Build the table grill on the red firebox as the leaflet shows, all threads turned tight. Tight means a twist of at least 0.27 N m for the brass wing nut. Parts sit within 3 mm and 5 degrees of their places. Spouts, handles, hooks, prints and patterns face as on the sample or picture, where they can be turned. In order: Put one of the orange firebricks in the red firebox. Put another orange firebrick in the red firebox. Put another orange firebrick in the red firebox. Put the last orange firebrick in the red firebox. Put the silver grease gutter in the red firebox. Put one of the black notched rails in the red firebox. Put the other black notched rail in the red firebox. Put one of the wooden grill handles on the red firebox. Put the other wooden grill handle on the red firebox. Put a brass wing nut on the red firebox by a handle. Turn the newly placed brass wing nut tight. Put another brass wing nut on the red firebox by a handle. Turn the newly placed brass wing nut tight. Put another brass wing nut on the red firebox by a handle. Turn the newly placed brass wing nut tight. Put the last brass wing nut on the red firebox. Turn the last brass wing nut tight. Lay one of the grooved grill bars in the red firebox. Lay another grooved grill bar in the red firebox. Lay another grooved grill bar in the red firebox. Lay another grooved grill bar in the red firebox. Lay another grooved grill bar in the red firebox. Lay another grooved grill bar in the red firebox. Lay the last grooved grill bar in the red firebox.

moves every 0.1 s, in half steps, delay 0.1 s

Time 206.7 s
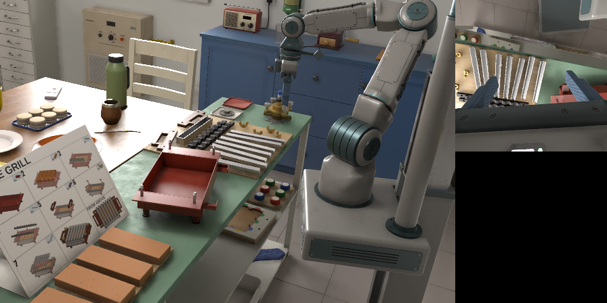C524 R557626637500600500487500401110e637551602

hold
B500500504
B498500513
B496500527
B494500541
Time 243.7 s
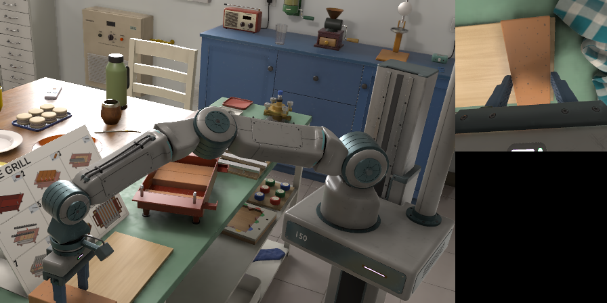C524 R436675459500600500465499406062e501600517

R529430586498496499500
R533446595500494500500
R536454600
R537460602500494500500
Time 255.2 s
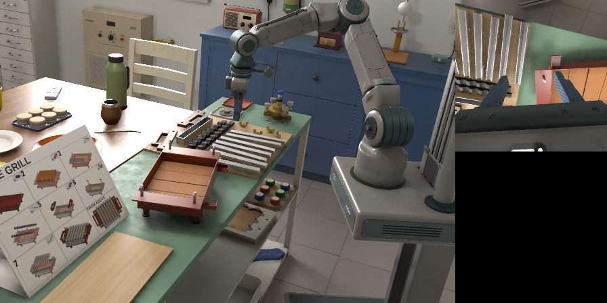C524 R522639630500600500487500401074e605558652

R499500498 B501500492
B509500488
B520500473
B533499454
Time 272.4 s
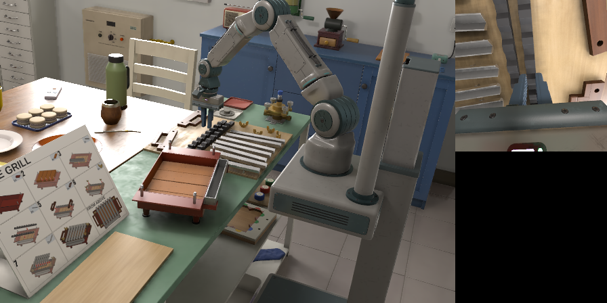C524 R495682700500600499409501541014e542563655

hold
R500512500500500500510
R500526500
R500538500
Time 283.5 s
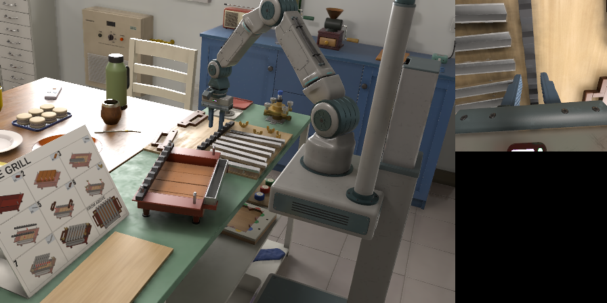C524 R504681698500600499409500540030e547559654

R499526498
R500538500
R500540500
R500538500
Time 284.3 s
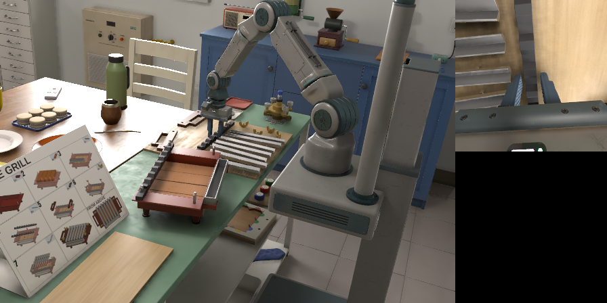C524 R504692698500600499409500540030e543565658

R500500500
hold
hold
R500500500500500500470
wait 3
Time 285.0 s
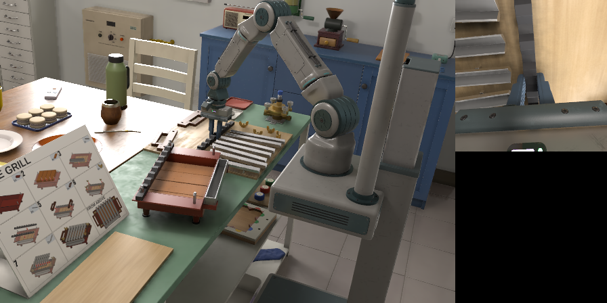C524 R504692698500600499409500540019e543565658

R500496500
R500476500
R499452496
R499422481502498501500
R498402462502496501500
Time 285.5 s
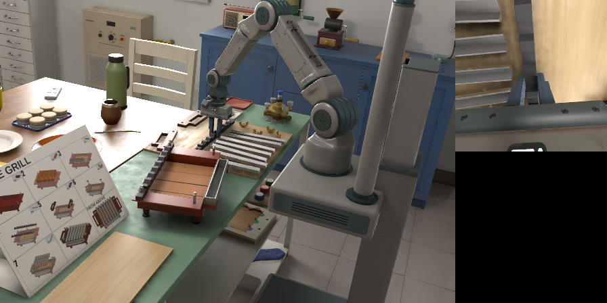C524 R504687697500600499409500540019e545560654

R495402438500494500500
R496414422500494500500
R495432409500494500500
R495440403500494500500
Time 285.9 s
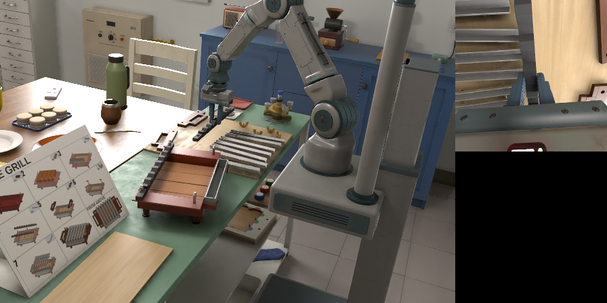C524 R503670685500600500407500537019e551547641

R494448398500494500500
R493454396500492500500
R494460392500492500500
R494464392498492499500
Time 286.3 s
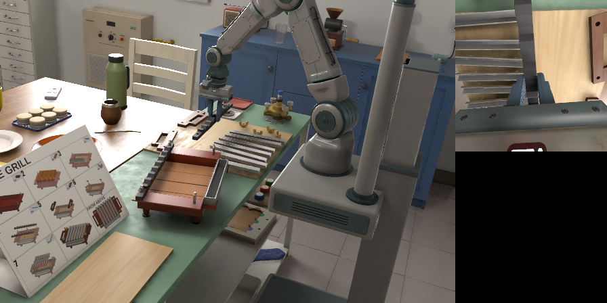C524 R502660664500600500405500533019e556540627

R494468390498494499500
R494470390498494501500
R494474390499492502500
R494476390500492500500
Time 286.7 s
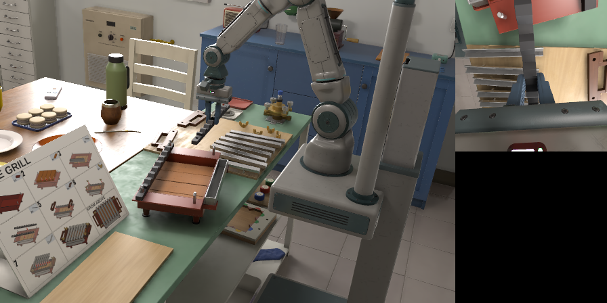C524 R501655642500600499404500529019e561535616

R492480390500492500500
R493482388498492499500
R493484388500492500500
R495488388500492500500
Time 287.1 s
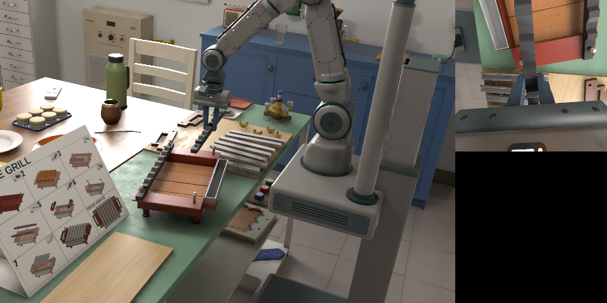C524 R499652619500600499403500523019e564533609

R495492388500492500500
R494496390498492499500
R493502394498494499500e482504484
R493510400498494501500e475508486
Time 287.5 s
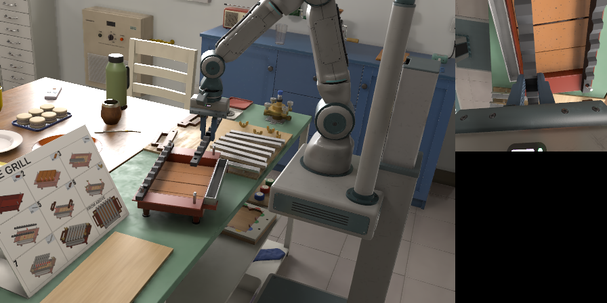C524 R498651597501600499402501518019e562533604

R495518424499494502500e472510488
R497522451e472512488
R500516479e481508493
Re492504498
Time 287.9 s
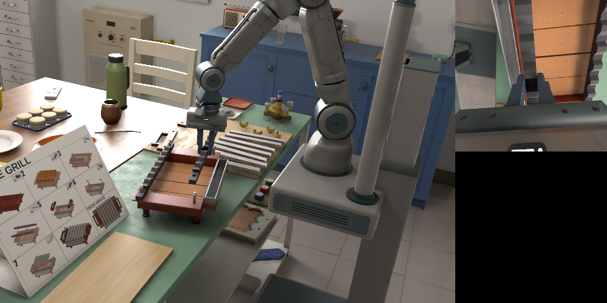C524 R497656583500600500401500515019e557535602

hold
hold
hold
R502500501
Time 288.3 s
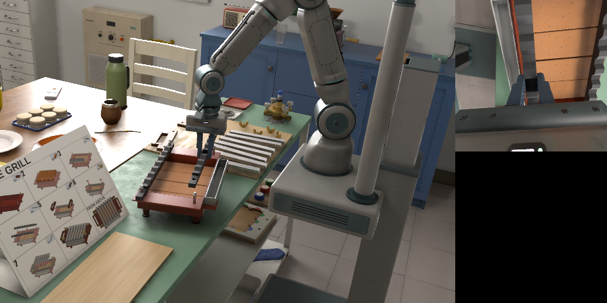C524 R497657583500600499401500516019e557535602

R506506500
R506516500
R506522500
R504526501
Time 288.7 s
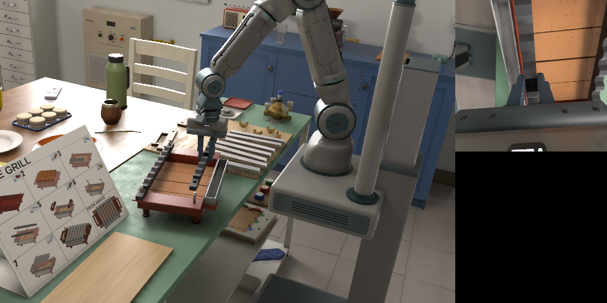C524 R498660583500600499401500516019e555536602

R502528501
R501524498
R502518499
R502508501
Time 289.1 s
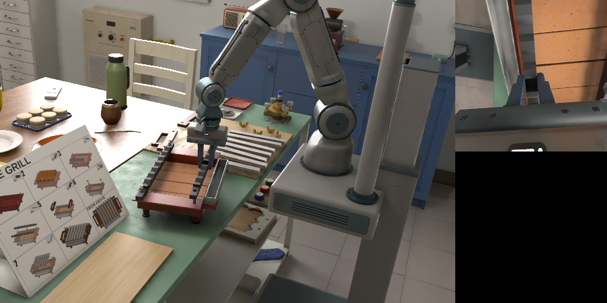C524 R498666582500600499401500516019e550538601

hold
hold
hold
R500504500
R502516501
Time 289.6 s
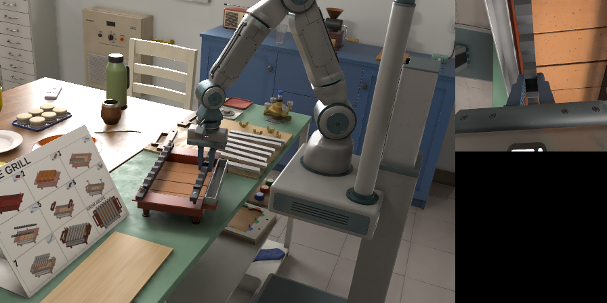C524 R498667583500600499401500516019e549539601

R502522499
R502518499
hold
R502500501
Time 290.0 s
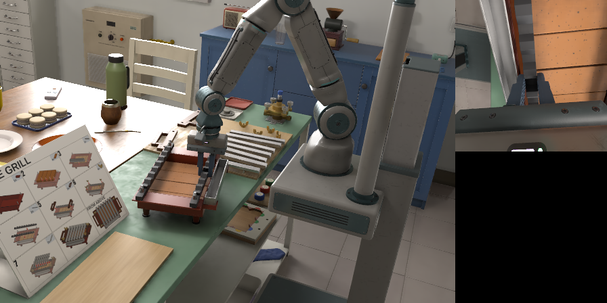C524 R499672583500600499401500515019e546540601

hold
hold
R502502501500500500510
R502502501500500500504
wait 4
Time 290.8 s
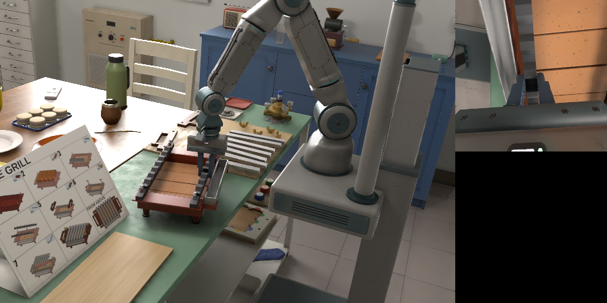C524 R499672583500600499401500515023e546540601

hold
hold
R499486502
R499464502
R494446521
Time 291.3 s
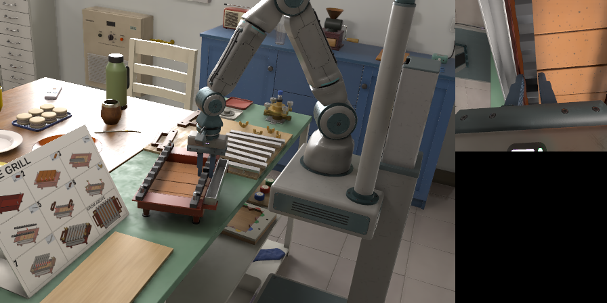C524 R499671583500600499401500515023e548539601

R484442549
R470450581
R463464598
R462478603
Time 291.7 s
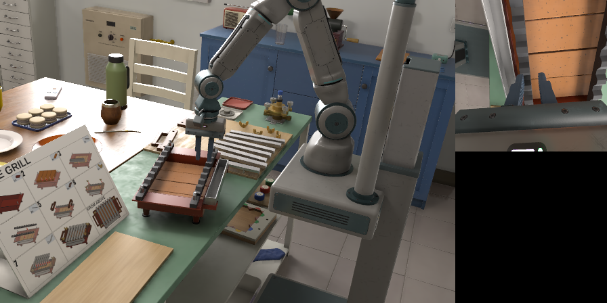C524 R495660594500600499401500515023e554536606

R461486605
R461492607500498500500
R460498609
R461502607
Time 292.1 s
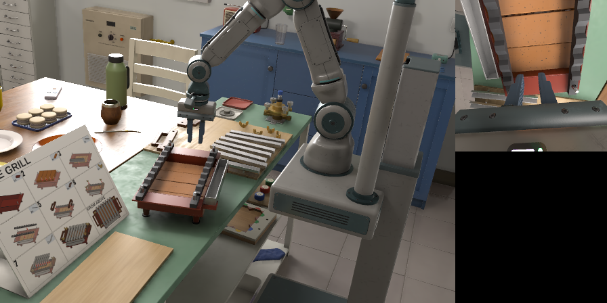C524 R487657615500600499401500515023e551539615

R461506607e472526552
R461508607
R461512607
R461514605
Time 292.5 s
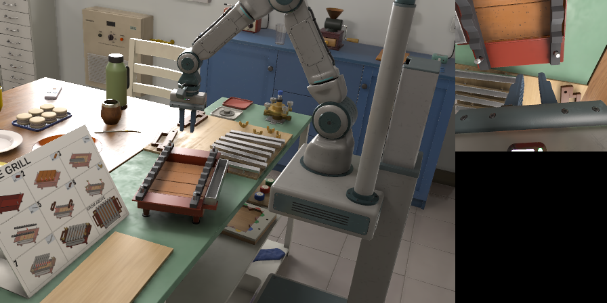C524 R478659640500600499401500514023e545545625

R461520605502498501500
R463524606
R462530603
R462536602500500500500
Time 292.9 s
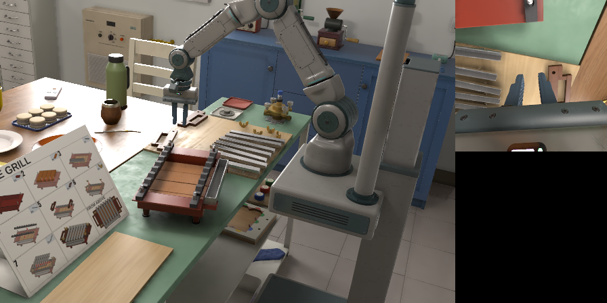C524 R470664661500600499401500513023e537554636

R463544598
R468554591
R471564579
R478568560
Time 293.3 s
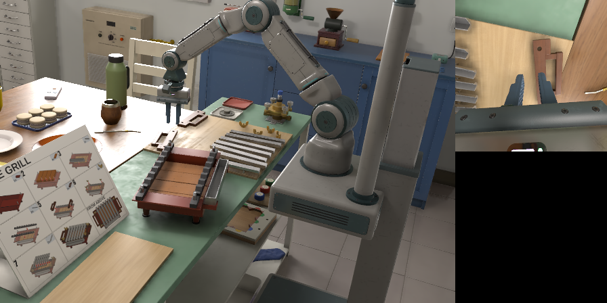C524 R464673678500600499401500513023e530568647

R488562536e480552532
R496544515
R497522503
hold
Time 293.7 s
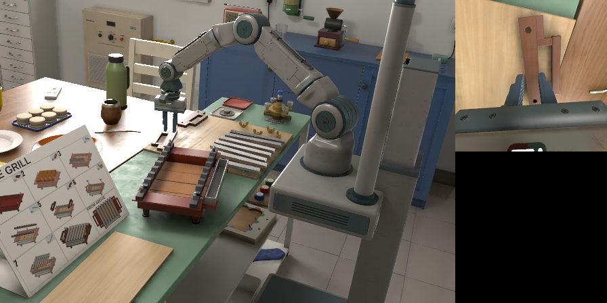C524 R462684684500600499401500513023e527575652

hold
hold
R501508498500498500516
R500520500
R500530500
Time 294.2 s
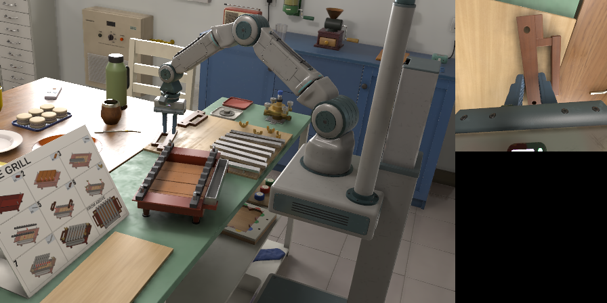C524 R461685684500600499401500513039e526576652

R500532500
R500530500
R500524500
R500512500
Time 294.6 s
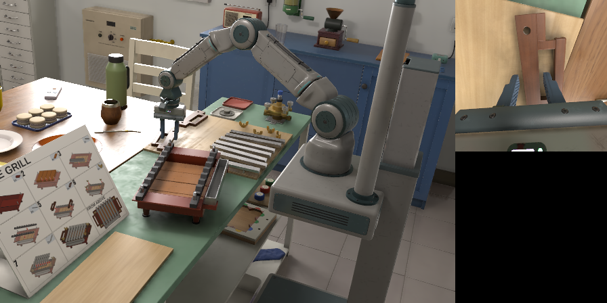C524 R461691684500600499401500513039e524580653

hold
R500500500
hold
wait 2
R500500500500500500461
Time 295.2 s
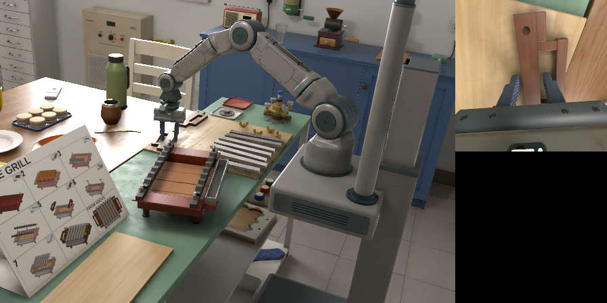C524 R461692684500600499401500513039e524580653

hold
hold
hold
R500496500
R501476498
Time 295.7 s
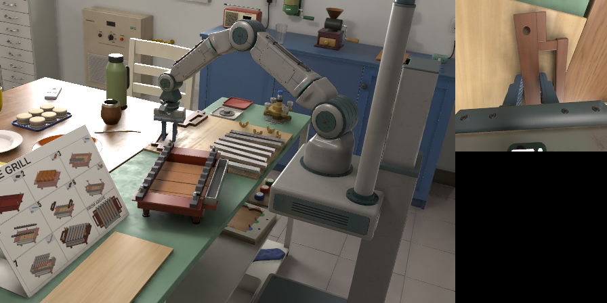C524 R461692684500600499401500513026e524580653

R502452494500496500500
R502426480500490500500
R505412462500484500500
R506412437500476500500
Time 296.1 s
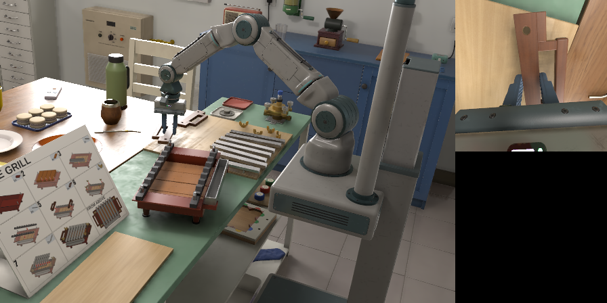C524 R462677679500600499400500505026e528571649

R508422421500472500500
R510436409500470500500e530440461
R509446403500470500500
R511454397500468500500
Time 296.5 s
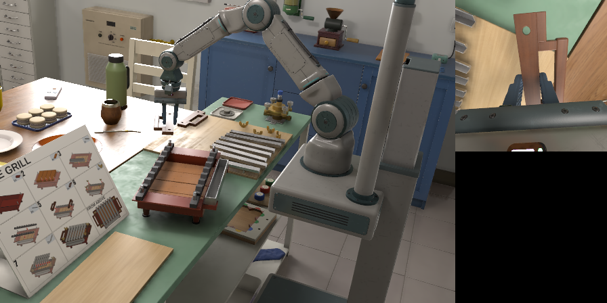C524 R464664661500600500401499483026e534558640

R510458393498466499500
R510464393499466498500
R510468393499466498500
R511472391500466500500
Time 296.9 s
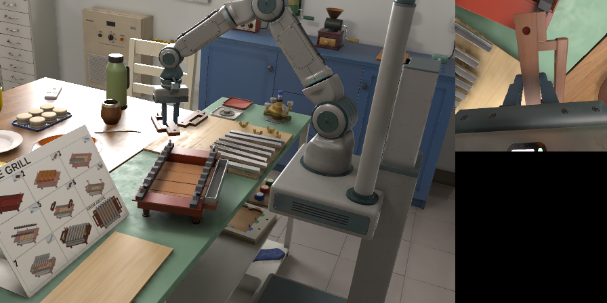C524 R466657639501600499408500460026e538551631

R511474389500466500500
R511478389500466500500
R509482388498466499500
R511484391498466499500e509488469
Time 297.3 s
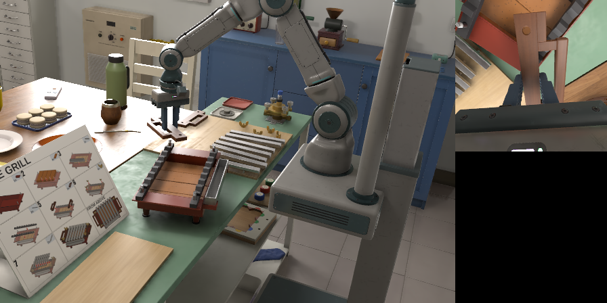C524 R468653616500600499421500439026e541546622

R511486389500466500500e505490470
R511488389500464500500
R510490386500464500500
R512494387498466499500
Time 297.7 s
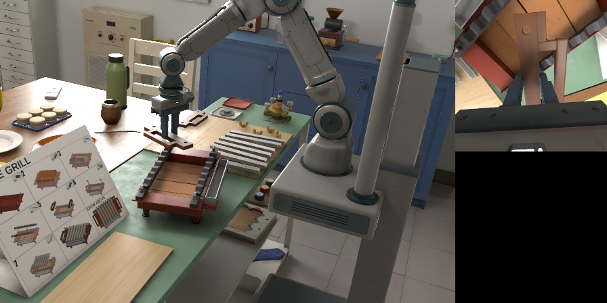C524 R470651596501600499436500424026e541544615

R511496389498466499500
R511500389500464500500
R509504388500464500500
R510508386500466500500
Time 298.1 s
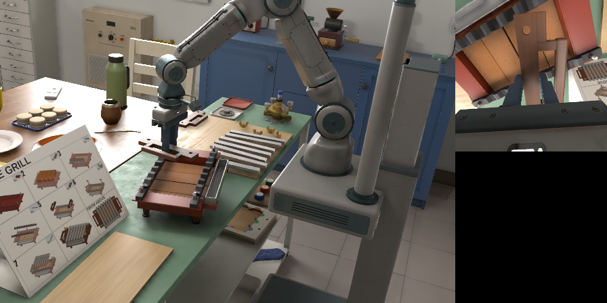C524 R472651573501600500456500410026e538545608

R511512389498466501500
R512520393498466501500e468524466
R509528403500470500500e464528467
R506536429500478500500
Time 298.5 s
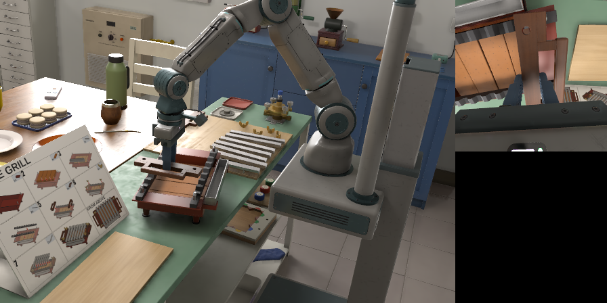C524 R474655552501600499478500402026e532550600

R504540457500486500500
R503526484
hold
hold
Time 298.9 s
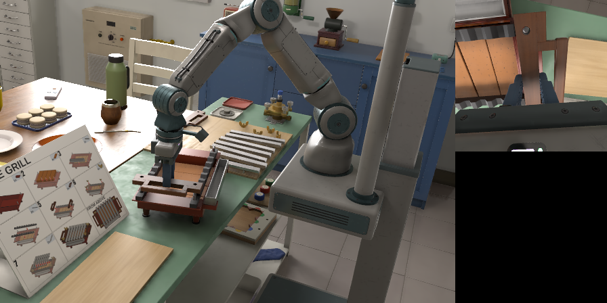C524 R475660546501600499484500401026e528553597

R501498502500498500500
hold
R500500500
R500504500
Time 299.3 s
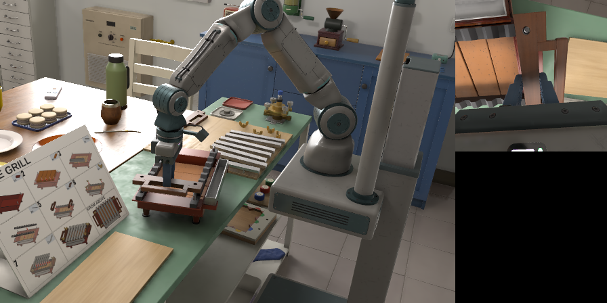C524 R475660546501600499485500401026e528553597

R500510500
R500516500499500502500
R500522500
R502524501
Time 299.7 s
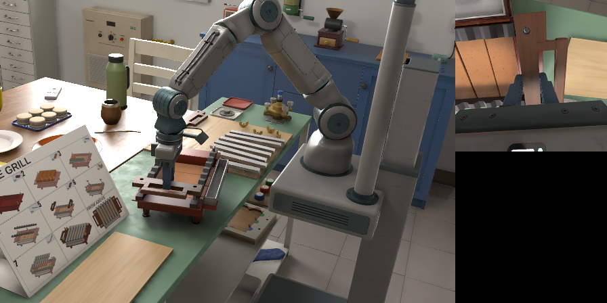C524 R475664546500600499485499401026e527554597

R502524501
R500518500
hold
hold
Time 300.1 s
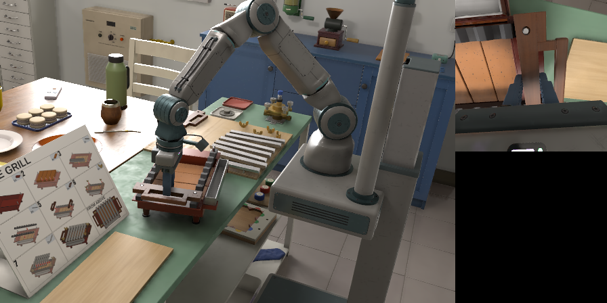C524 R475667546500600499485499401026e526555596

hold
R500506500
R500514500
R500514500
hold
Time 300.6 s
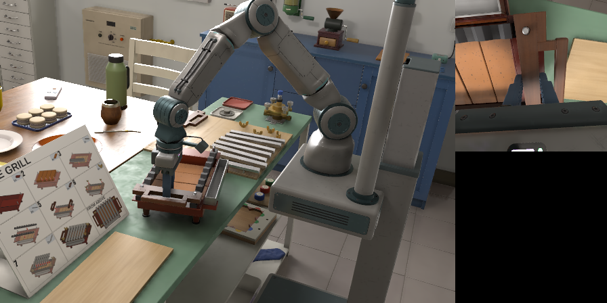C524 R475669546500600499485499401026e525556596

hold
R502502501500500500510
hold
R500500500
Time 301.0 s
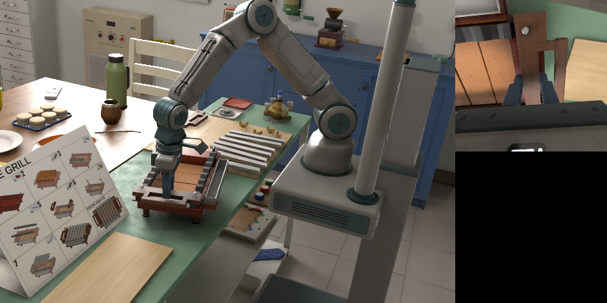C524 R475669546500600499485500401036e525556596

hold
R500494500
R500476500
R500454506500502500500
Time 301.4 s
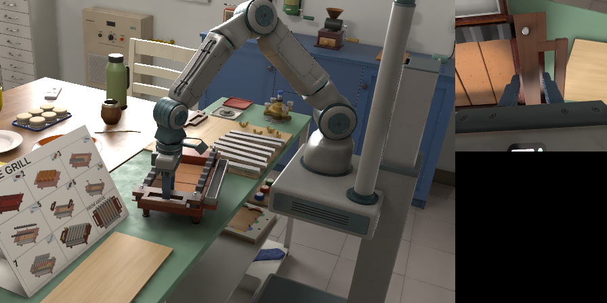C524 R475668546501600499485500401036e525556596

R500446537500510500500
R502456573500520500500
R500470600500526500500
R501482611500530500500
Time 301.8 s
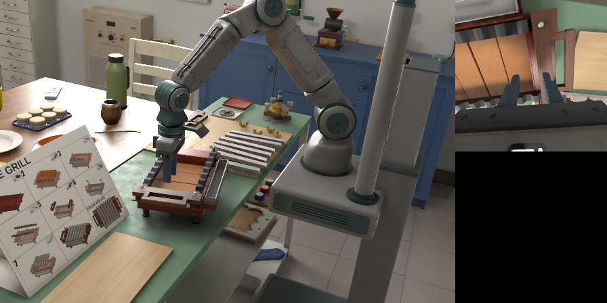C524 R475659558500600499474499403036e533549602

R500490615500532500500e531480551
R500494615500532500500
R500496615501530498500
R500498615501530498500
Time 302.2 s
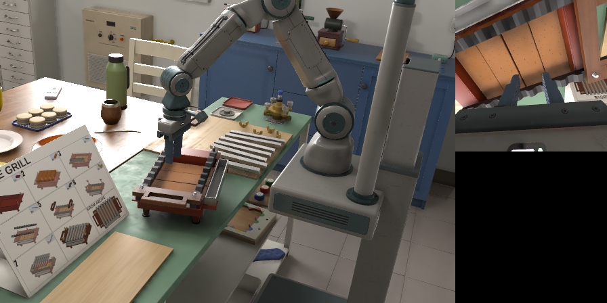C524 R475657582500600499453499412036e539545612

R500498615500530500500
R502500615500532500500
R502502615500532500500
R500502615500530500500
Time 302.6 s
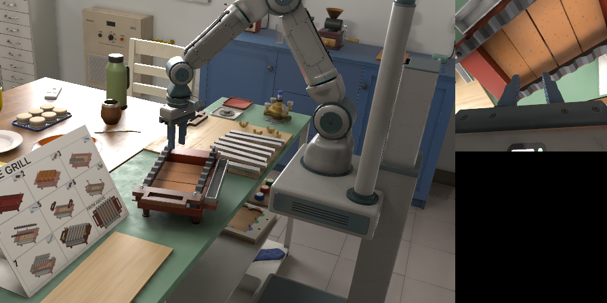C524 R475657605500600499435499424036e543544619

R500502616502530501500
R500502615502530501500
R501506613500532500500
R500506615500532500500e501514546
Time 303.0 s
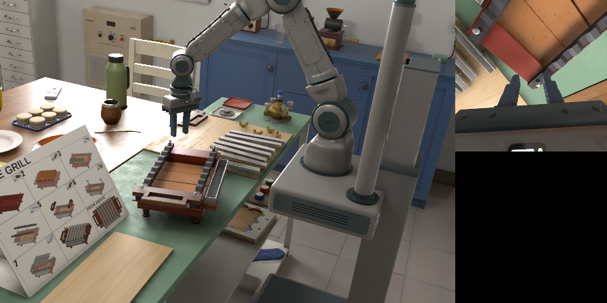C524 R475658628500600499420499439036e545544626

R500508615500532500500
R500508615500530500500
R501508613501530498500
R500508615502530501500
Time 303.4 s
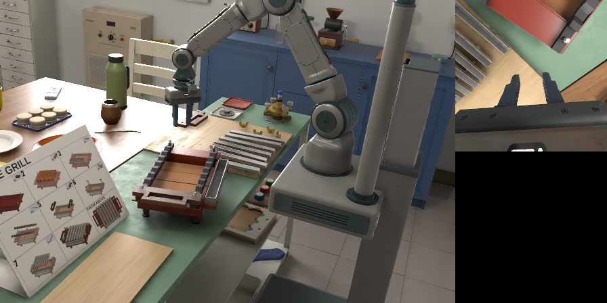C524 R475659651500600499409500458036e545548635

R500510615502530501500
R502512615500530500500
R501514613500532500500
R501514613500532500500
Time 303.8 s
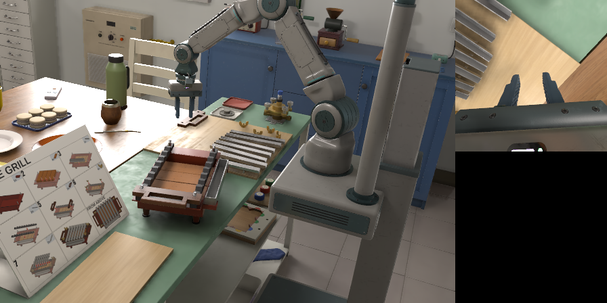C524 R475662674500600499402500479036e543554644

R501514613502530501500e489542551
R500516615502530501500e488548555
R501518613502530501500
R501520613500530500500
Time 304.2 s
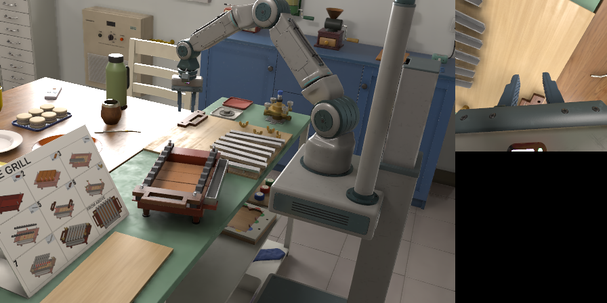C524 R476666700500600499400500503036e540564655

R501524611500530500500
R501528613500530500500
R499532610502530501500
R500536606502530501500
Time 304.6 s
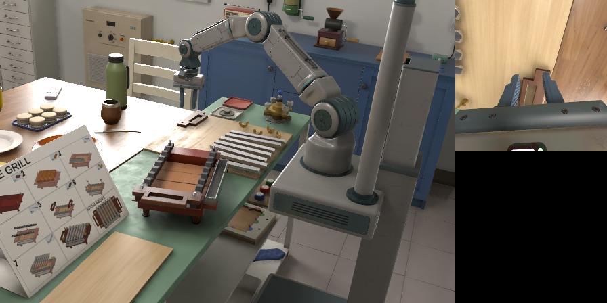C524 R476670720500600499402500521036e536579665

R500544600502528501500
R501550592500526500500
R498552566500520500500
R499548539502512501500
